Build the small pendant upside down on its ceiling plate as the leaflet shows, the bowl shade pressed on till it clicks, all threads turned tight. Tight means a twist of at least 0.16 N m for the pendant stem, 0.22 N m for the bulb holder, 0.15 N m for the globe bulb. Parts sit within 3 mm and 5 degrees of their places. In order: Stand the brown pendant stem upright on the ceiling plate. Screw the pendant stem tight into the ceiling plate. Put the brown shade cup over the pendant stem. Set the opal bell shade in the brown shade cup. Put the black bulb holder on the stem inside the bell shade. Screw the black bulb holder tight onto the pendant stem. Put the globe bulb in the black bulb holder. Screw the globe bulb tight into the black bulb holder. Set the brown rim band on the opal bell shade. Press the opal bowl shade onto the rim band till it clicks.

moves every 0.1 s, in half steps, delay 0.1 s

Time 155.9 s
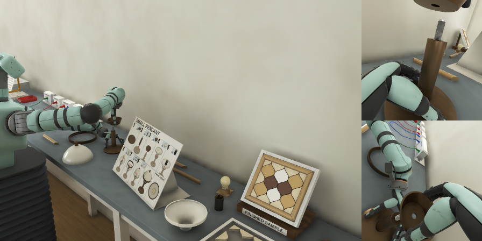C520 R403664702500600499472501596074t513496605i519586605m503581606e395623610 L401703698524553419403509477080t516509602i518411604m504411605e295678731

R499498508502498498500
R500498498
hold
hold
Lm497507501
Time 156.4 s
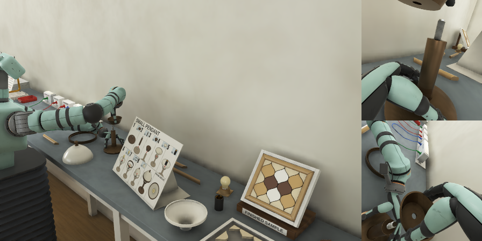C520 R402665706500600500468500595074t513496605i519586605m503581606e396624614 L401703698524553419403509477080t517509602i518411604m504410605e295678732

hold
hold
hold
hold
hold
hold
Rt502543497i497466501m502483498
Lm498507501
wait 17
R495498488497500506500
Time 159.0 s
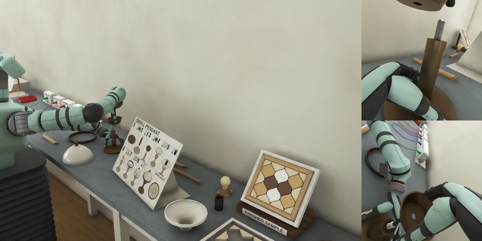C520 R402665706500600500468500595074t513496605i518586605m503580606e396624614 L401703698524553419403509477080t517509602i518411604m503410605e295678732

R493500475495500511500
R493500469497500506500
R491500471 Lm498507502
R492500477
R495502486
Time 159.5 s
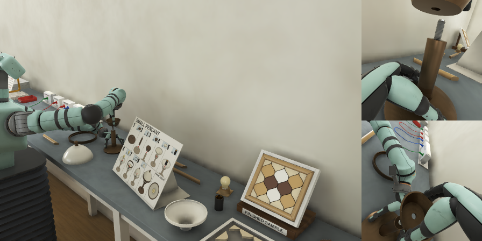C520 R401666700496600497468501595074t513496605i518586605m503580606e396624609 L401703698524553419403509477080t517509602i518411604m503410605e295678732

R497506494
R498508498t502542497i498468501m501484499
R498510500
R500514500
R500516500 Lm498508501
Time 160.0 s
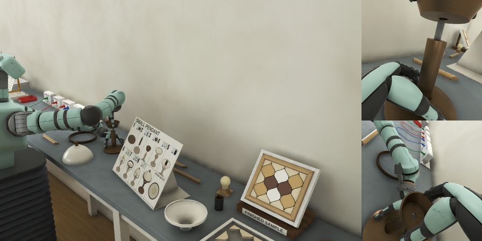C520 R400668698495600497468501595074t512495605i517585605m503580606e396625607 L401703698524553419403509477080t517509602i518411604m503410606e295678732

R498516500
R498516500
R498516498
R498510498
R498504500
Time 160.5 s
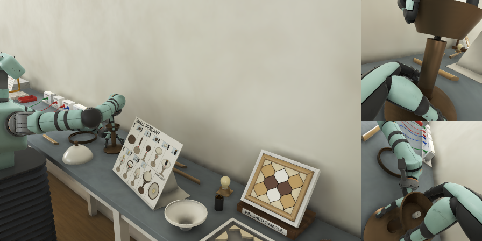C520 R400674698495600497468501595074t513495605i517585605m503580606e396627607 L401703698524553419403509477080t517509602i518411604m503410605e295678732

Lm498507501
hold
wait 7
Rt501543498i499469502m502485499
hold
hold
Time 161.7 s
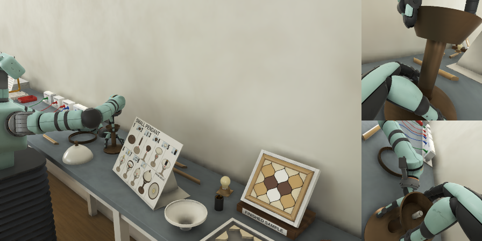C520 R400674698496600497468501595074t512495605i517585605m503580606e396627607 L401703698524553419403509477080t517509602i518411604m503410605e295678732

Lm498508500
hold
hold
hold
Lm498507501
Lm498507502
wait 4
Rt503543498i497469501
hold
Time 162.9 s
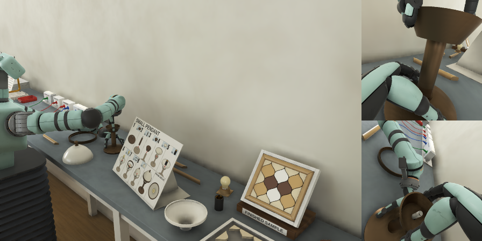C520 R400674698495600497468501595075t511495604i518585605m504580606e396627607 L401703698524553419403509477080t516509602i518411604m503410605e295678732

hold
hold
Lm499508502
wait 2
R500500498t502526502i498482502m501491500
Rt500504501i500497501m500498500 Lm498508501
Rt500499500i500501500m500501500
Rt500499500m500501500
Rt500499500i499500500m500502500
Rt500499500i499500500m500502500
Rt500495498i500505498m500511499
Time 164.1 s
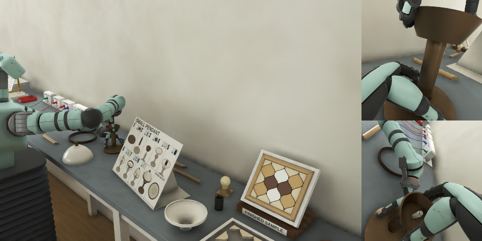C520 R400674698495600497468501595080t512491604i518589604m503582606e396627607 L401703698524553419403509477080t517509602i518411604m504410605e295678732

Rt501492496i500507496m500511497
Rt501494497i500507496
Rt501498499i500503499
R498492500i500499501 Lm497508501
R498478500
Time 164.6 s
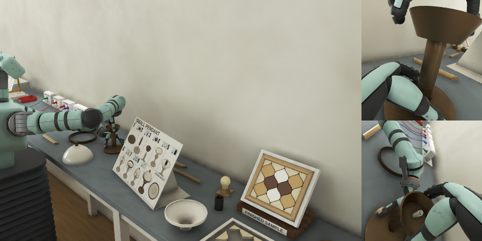C520 R400675698495600497468501595080t513485601i518597601m503593603e396627607 L401703698524553419403509477080t517509602i518411604m504410605e295678732

R498462500
R498448500
R498444500
R498450500
R500462500
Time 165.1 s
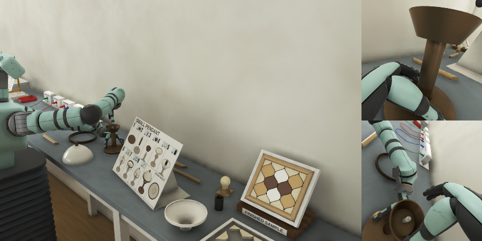C520 R400663698496600497468501595080t513485601i517594602m503593603e395623607 L401703698524553419403509477080t516509602i518411604m503410605e295678732

R500480500
R498494500
hold
hold
Lm498507501
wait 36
Lm499508502
hold
hold
hold
hold
hold
Lm498508501
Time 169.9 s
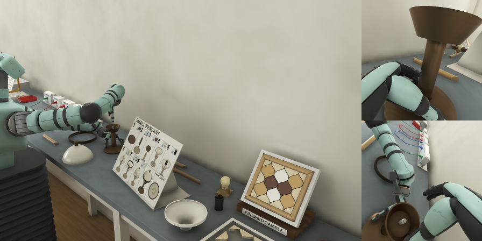C520 R400660698495600497468501595080t513485601i517594602m503593603e395621607 L401703698524553419403509477080t517509602i518411604m503410605e295678732

hold
hold
hold
Lm497507501
hold
hold
hold
hold
hold
hold
hold
hold
hold
Lm498507500
hold
hold
Lm498507501
hold
hold
Lm498507502
hold
hold
hold
hold
hold
hold
hold
hold
hold
Lm498508502
hold
hold
Lm498508501
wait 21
Lm498507500
hold
hold
hold
Lm498507501
hold
Lm498507502
hold
Lm498508502
hold
hold
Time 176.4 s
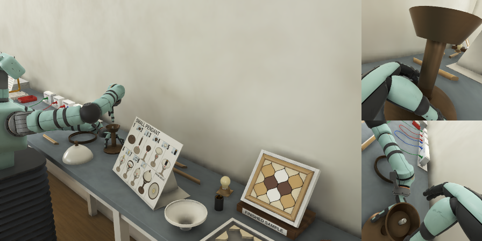C520 R400660698495600497468501595080t513485601i517594602m503593603e395621607 L401703698524553419403509477080t517509602i518411604m503410605e295678732

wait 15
Lm498508502
hold
hold
hold
hold
Lm498508501
hold
hold
hold
hold
hold
hold
hold
hold
Lm498508501
hold
hold
hold
hold
hold
hold
hold
R499492492502476500500 L495484507
R498486484502454500500 L490462523504500502500
R496482482502448500500 L482454556517500504500t499500501
R494482482502446498500 L474456583531500507500t502504501m501496499
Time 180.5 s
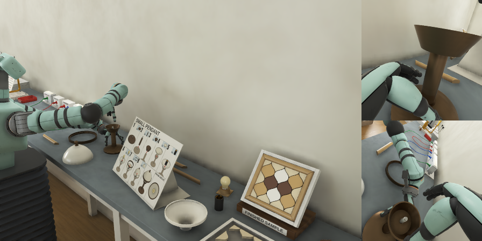C520 R401658695496600498448500585080t513485601i517594602m503593603e395622608 L400699702524556421403509477079t511506602i518411604m502417606e294677735

R494482482502446498500 L474456583543500510500m502493499
R494484481502446498500 L477458571552500513500t500503500
R496486478502446498500 L476458563554500513500
R498486478502446500500 L472456561552500513500t500501500
R498486478502448500500 L452452561546498513500m500499500
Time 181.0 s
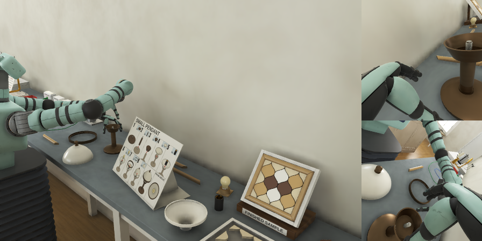C520 R400655690498600499412499548080t513485601i517594602m503593603e395619615 L394689724517587453402508481080t512510603i518411604m503411605e291660751

R496486478502448498500 L430448561537498512500
R494486477500446498500 L415448557525498510500
R493488475500446498500 L407448552513496507500
R495488472502446498500 L404448548509496505500e422458548
R497490472500446500500 L404450546509496505500
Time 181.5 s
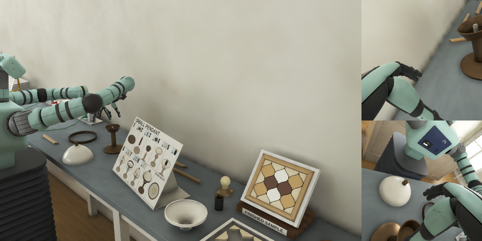C520 R400652683500600500400500498080t513485601i517594602m503593603e393614621 L373676741510597478402506479080t513511603i518411604m503410605e277646765

R497492470500446500500 L404450546507496505500
R497492470500446498500 L406450546507496505500
R497490468500446498500 L406450546507498507500
R497492468500446500500 L404450548507498507500
R497492468500446500500e477452510 L404450546507496505500
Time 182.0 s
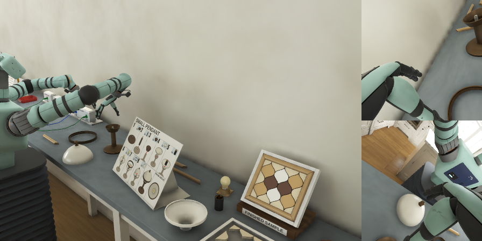C520 R400650675500600500414500449080t513485601i517594602m503593603e390605624 L347662755507599487403504475080t513511603i518411604m503410605e253634774

R497492468500446500500e475450509 L406450546507496505500
R497490466500446500500e480462500 L406450548507496505500
R499492466500446498500 L406450546507496505500
R499492466500446498500 L408452545509496507500
R499490466500446500500 L414452543509496505500
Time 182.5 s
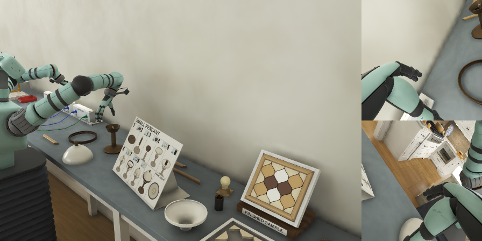C520 R400648666500600500452500413080t513485601i517594602m503593603e384594622 L321649769503600496404502471080t513511603i518411604m503410605e228624773

R499488466500448500500 L427458535504496504500
R499488466500448500500 L443468528504498504500
R499490468498446500500 L469482513
R501490468498446500500 L492494503500500502500
R501490468500448500500e492492457
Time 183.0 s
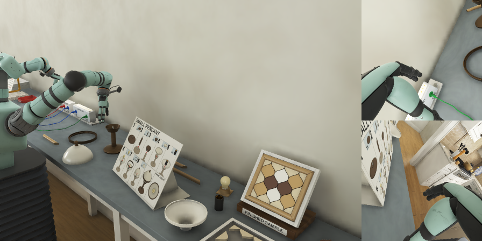C520 R400645657500600500502500400080t513485601i517594602m503593603e380587614 L306641777501600500405501469080t513511603i518411604m503410605e213618767

R501488466500448500500e493496450
R499488466500448500500 L500496496
R497488466500448500500
R499488466500448500500e494512440
R499486468500448500500e499528434
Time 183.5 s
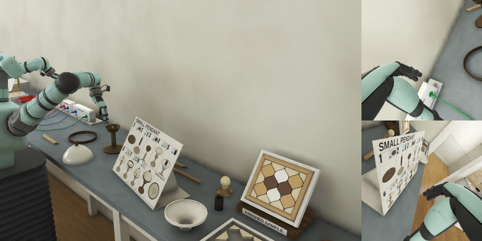C520 R400643649500600500551500414080t513485601i517594602m503593603e377585599 L306641777500600500405500469080t513511603i518411604m503410605e213617767

R499486468500448500500e501538432
R501488468500450500500e499542434
R500492478500470500500
hold
hold
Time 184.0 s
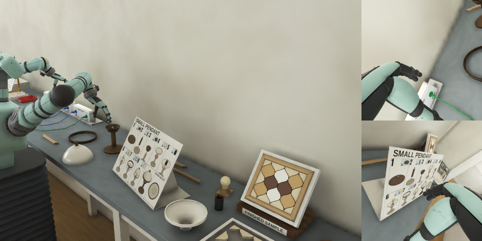C520 R400641642500600500580500440080t513485601i517594602m503593603e376594581 L307641777500600500405500469080t513511603i518411604m503410605e213617768

hold
hold
hold
R499496494
R499496494 L500498496
